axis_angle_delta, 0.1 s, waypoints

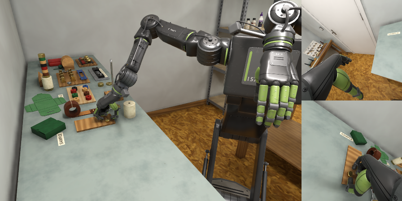R 210 -622 875, -1 1 -100, 46 -89 -1, 15, tips 17 26 106, 18 68 107, 6 44 74, -10 40 66, -21 39 60. L 421 -65 1149, 0 0 -100, -100 0 0, 96, tips 15 12 123, 21 -106 124, 4 -106 125, -13 -107 122, -28 -104 102. Base. Camera 941 -174 1400, -85 -28 -45, -32 95 1

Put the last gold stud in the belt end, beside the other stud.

right position: 0.1 0.0 -0.6; rotation: 0.01 -0.05 1.00 8.5; gripper: 1.4; thumb: 0.0 0.0 0.0; index: 0.0 0.0 0.0; middle: 0.0 0.0 0.0; ring: 0.0 0.0 -0.1; little: 0.0 0.1 -0.1
left position: 0.0 0.0 0.0; rotation: -0.84 -0.54 0.02 0.1
base: 0.0 0.0 0.0
